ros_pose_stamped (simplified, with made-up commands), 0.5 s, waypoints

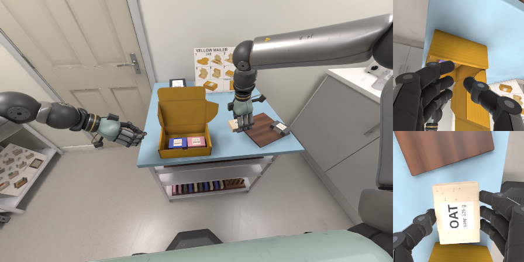R 563 -253 117, 3 -17 -99, -99 -13 0, 54, tips 0 -37 145, 23 34 147, 0 34 147, -23 34 147. L 519 190 136, 24 -68 -70, 94 33 0, 13, tips 0 16 145, 23 -15 147, 0 -14 147, -23 -15 147. Base. Head -6 47. Camera 134 -8 549, 68 -7 -73, -10 -99 0
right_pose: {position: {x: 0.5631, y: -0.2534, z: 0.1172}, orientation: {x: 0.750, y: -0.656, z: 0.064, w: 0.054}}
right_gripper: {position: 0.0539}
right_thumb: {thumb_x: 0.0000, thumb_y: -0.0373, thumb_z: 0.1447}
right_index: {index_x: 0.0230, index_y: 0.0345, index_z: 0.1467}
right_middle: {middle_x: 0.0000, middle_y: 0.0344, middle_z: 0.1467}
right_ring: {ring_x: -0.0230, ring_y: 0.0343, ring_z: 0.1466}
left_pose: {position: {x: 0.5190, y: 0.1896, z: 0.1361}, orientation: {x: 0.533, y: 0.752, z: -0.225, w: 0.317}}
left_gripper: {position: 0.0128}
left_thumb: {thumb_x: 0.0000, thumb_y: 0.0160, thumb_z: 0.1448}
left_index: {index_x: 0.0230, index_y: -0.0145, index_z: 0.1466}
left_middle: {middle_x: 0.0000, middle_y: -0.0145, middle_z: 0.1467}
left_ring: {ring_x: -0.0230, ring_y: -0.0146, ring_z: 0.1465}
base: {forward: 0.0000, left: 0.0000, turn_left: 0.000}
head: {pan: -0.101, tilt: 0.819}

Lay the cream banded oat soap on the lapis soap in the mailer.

right_pose: {position: {x: 0.5357, y: -0.1155, z: 0.1247}, orientation: {x: 0.726, y: -0.683, z: 0.059, w: 0.055}}
right_gripper: {position: 0.0389}
right_thumb: {thumb_x: 0.0000, thumb_y: -0.0213, thumb_z: 0.1417}
right_index: {index_x: 0.0230, index_y: 0.0258, index_z: 0.1456}
right_middle: {middle_x: 0.0000, middle_y: 0.0257, middle_z: 0.1456}
right_ring: {ring_x: -0.0230, ring_y: 0.0257, ring_z: 0.1455}
left_pose: {position: {x: 0.5188, y: 0.1903, z: 0.1362}, orientation: {x: 0.533, y: 0.752, z: -0.225, w: 0.317}}
left_gripper: {position: 0.0129}
left_thumb: {thumb_x: 0.0000, thumb_y: 0.0158, thumb_z: 0.1450}
left_index: {index_x: 0.0230, index_y: -0.0144, index_z: 0.1466}
left_middle: {middle_x: 0.0000, middle_y: -0.0143, middle_z: 0.1468}
left_ring: {ring_x: -0.0230, ring_y: -0.0149, ring_z: 0.1467}
base: {forward: -0.0001, left: 0.0001, turn_left: 0.000}
